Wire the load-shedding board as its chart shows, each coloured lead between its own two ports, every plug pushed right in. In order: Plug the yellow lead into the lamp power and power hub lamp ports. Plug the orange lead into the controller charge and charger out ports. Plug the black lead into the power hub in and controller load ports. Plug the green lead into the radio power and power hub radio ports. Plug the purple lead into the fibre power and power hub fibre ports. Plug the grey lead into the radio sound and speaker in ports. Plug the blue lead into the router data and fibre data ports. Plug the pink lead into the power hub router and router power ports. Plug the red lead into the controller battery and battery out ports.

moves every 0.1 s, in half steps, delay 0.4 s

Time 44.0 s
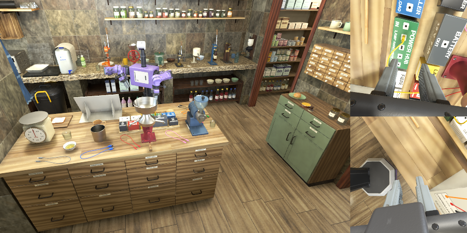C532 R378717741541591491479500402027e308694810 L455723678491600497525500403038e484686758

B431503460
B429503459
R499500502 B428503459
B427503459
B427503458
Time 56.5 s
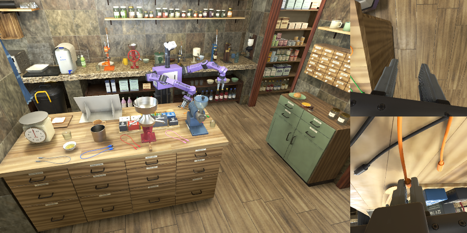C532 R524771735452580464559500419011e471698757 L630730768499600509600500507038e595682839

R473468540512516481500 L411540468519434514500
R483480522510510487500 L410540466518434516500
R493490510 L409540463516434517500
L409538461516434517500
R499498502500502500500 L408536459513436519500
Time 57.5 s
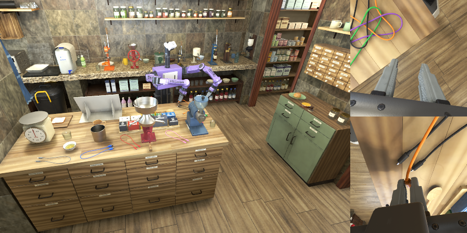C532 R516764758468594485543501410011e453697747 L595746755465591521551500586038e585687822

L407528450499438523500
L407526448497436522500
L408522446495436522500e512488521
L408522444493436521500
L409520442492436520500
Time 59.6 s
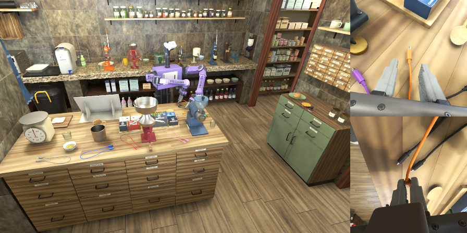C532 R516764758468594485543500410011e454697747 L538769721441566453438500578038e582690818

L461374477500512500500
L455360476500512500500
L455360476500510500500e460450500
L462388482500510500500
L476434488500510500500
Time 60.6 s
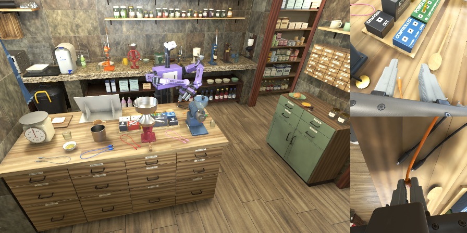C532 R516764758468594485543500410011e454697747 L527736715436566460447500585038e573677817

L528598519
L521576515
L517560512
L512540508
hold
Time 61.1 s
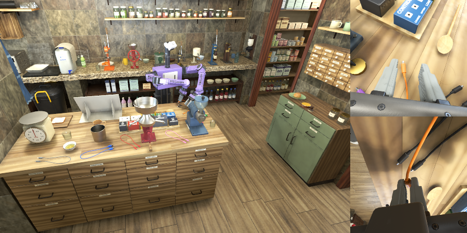C532 R516764758468594485543500410011e454697747 L534759719435566461448500585038e579687816

hold
hold
hold
hold
hold
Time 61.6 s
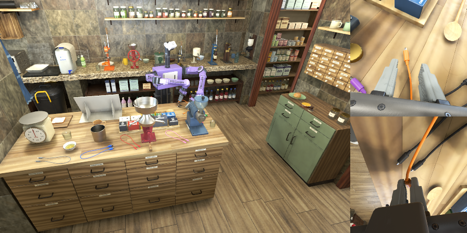C532 R516764758468594485543500410011e454697747 L537769721436566461448500585038e581693816

hold
L488508490494488506490
L476516482490476512500
L470524476489470515500
L468526475490470513500
L470526476490474512500
L473524479491480508500
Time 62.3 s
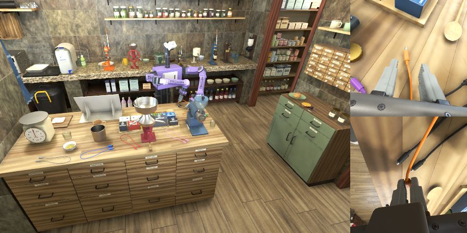C532 R516764758468594485543500410011e454697747 L536769721436565459447500585036e582693816

L478522485494486506500
L485522489
L490520493
L492518493
hold
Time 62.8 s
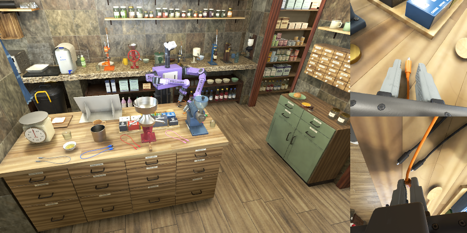C532 R516764758468594485543500410011e454697747 L530774716439556443432500573028e584700816

hold
hold
L498506499500500500472
hold
hold
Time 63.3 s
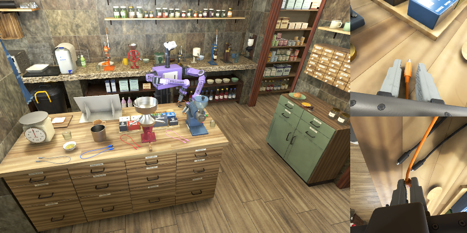C532 R516764758468594485543500410011e454697747 L528778714440554440429500571028e584705815

hold
hold
hold
R482494498501504498500 L499498497
R461486496501508496500 L496490499
R439480494502512494500 L490476499
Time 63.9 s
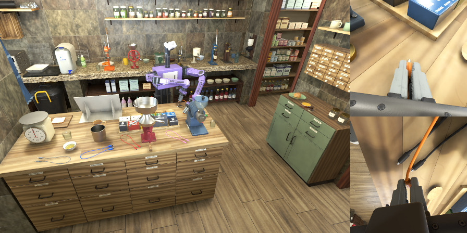C532 R516764758468594485543500410011e454697747 L528778714440553440429500571011e584705815

R425476493501514496500 L481462500
R411472495503514497500 L459454504503502499500
R403470497503514497500 L439452508
R396470497503514497500 L417454510505504497500
R394472496501514496500 L403458509506506495500
R392474498501512498500 L395458509506506495500
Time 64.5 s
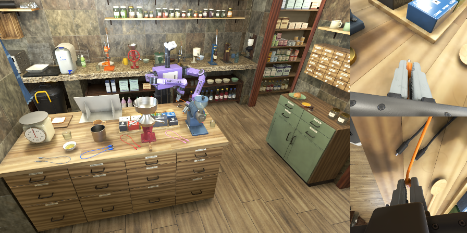C532 R508762757470595487538500407011e444696744 L527775714440554440429500571011e583702815

R392476498501512498500 L392460510504506495500
R393478500503512499500 L391460512504506495500
R393478500503514497500 L394460511504506495500
R396480499501514496500 L396462511504506495500
R399482500501514496500 L400464513504506495500
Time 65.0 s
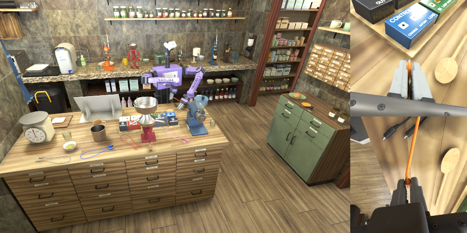C532 R490756757472596491530500405011e422694742 L513767715440556443431499572011e575692811

R410486501501514498500 L407466515506506495500
R420490502501514498500 L420468515506506495500
R432492504501514498500 L432472516506508494500
R444496504501514496500 L445478514504508493500
R463498503 L463486511504506495500
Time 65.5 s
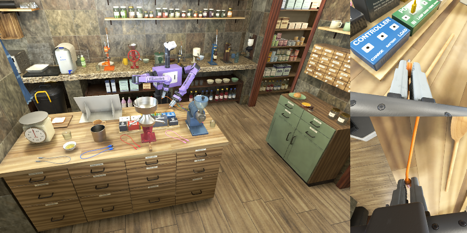C532 R469752756475597494521500402011e397695748 L491759717440560447434500575011e559681808

hold
hold
hold
hold
hold
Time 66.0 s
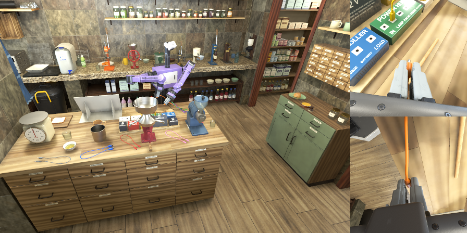C532 R453750757477597497511500401011e382699757 L475753721440565453438500579011e545674808

hold
R510486501500502500500 L511486497497496501500
R522474503499504502500 L527472494497492503500
R535458502 L543454490496490505500
R541450504499504504500 L554444488496490505500e534476525
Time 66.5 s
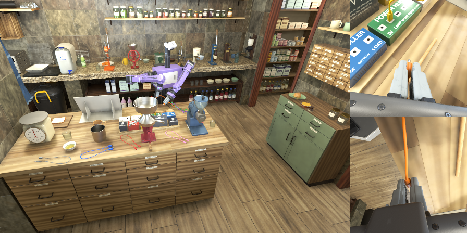C532 R452750757477597498510500401011e381699757 L474752721440565454439499579011e544674808

R547442504 L561434486496490505500e535472530
R549438505501504503500 L564428482495490503500e532470533
R553432504501504503500 L567424481495488503500
R553430504 L569424482497490503500
R556428503499502502500 L571422482497490503500
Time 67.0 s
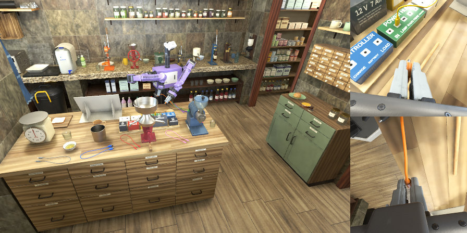C532 R457745757476597498508500400011e386695755 L480746719441563450435500576011e548671811

R556428503499502502500 L573422481497490503500
R556428503499504502500 L573424481497490503500
R555430505 L571424480497490503500
R555430505499504502500 L573424481495490503500
R557430505 L574426479495490503500
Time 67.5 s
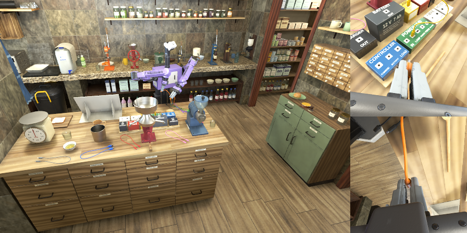C532 R467731758474597499506500400011e398686751 L493731716443560444430500571011e554665818

R557430505 L576426480494490505500
R556432507499502502500e558440529 L578430478496490505500
R554436508499504502500e556440534 L576434480496490505500
R551442510e553442539 L574440479495490503500
R546450512499504502500e548448540 L569448482495490503500
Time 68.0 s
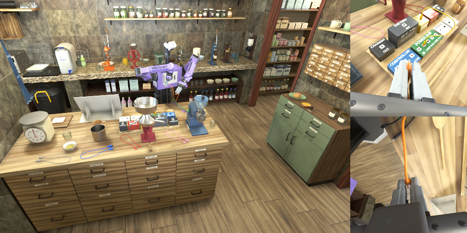C532 R478716758472596499503500400011e411675752 L508716712446557438425500566011e557660824

R542456513499504502500e545458537 L562454482495490503500
R537464516499504502500e542466532 L555464484495490503500
R533472516499504502500e537472530 L546474487495490503500
R522482511 L530482491
L516490495497494501500
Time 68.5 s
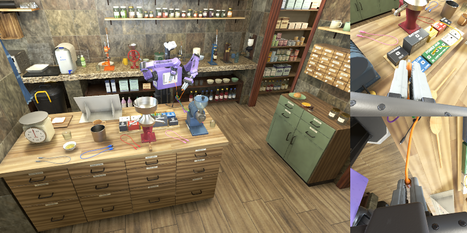C532 R490704760471596500501500400011e423664759 L523703707449554433420500561011e561659826

hold
hold
hold
hold
hold
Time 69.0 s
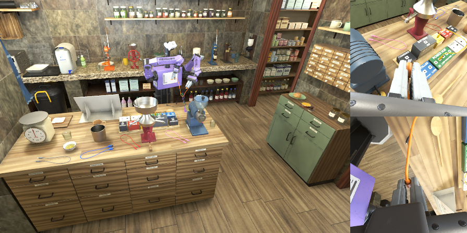C532 R496698762469595500499500400011e429658764 L532698705452551429417500556011e562659827

hold
L499500502
hold
hold
hold
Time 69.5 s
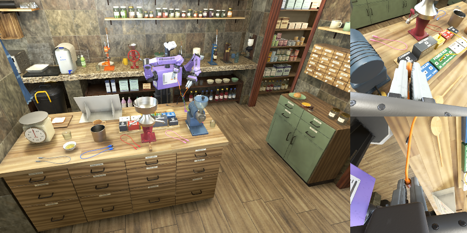C532 R496698762469595500499500400011e429658764 L532698705453551428417500555011e562659827

hold
hold
hold
hold
hold
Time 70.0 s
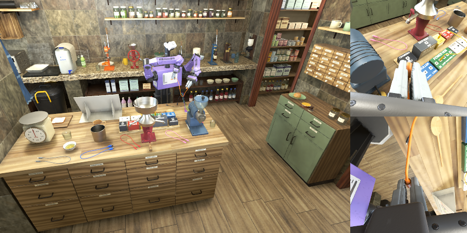C532 R495698762469595500499500400011e429658764 L532698705453551428417500555011e562659828

hold
hold
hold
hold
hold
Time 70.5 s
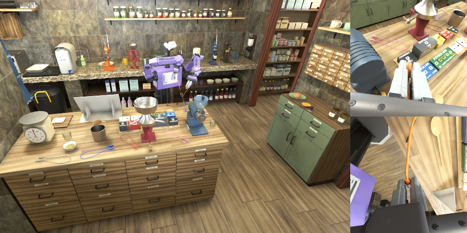C532 R495698762469595500499500400011e429658764 L532698705453551428417500555011e562659828

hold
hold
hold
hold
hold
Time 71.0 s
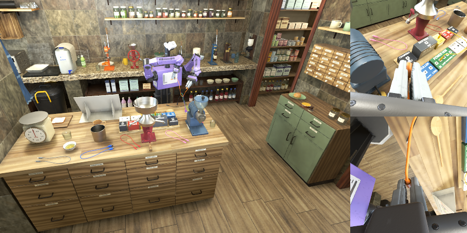C532 R495698762469595500499500400011e429658764 L532698705453551428417500555011e562659828

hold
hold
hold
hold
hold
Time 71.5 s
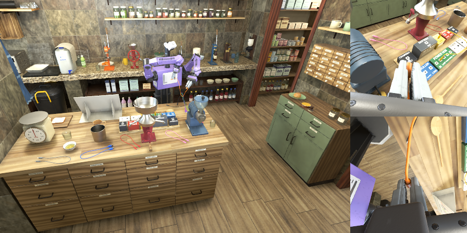C532 R495698762469595500499500400011e429658764 L532698705453551428417500555011e562659828

R501510504 L499512504
R500522508 L498524508
R499532510 L499534510
R496538511502500501500 L498538512
R495548515 L497550516
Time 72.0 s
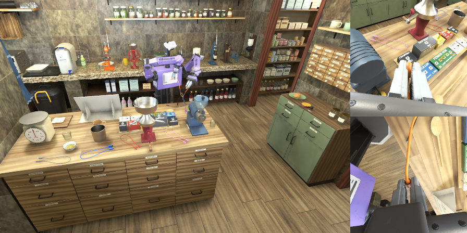C532 R495698762469595500499500400011e429658764 L532698705453551428417500555011e562659828

R494562519 L493564521
R492578525 L492580525
R490588526 L489590528502502501500
R485594529 L485596529
R479596527 L478596529
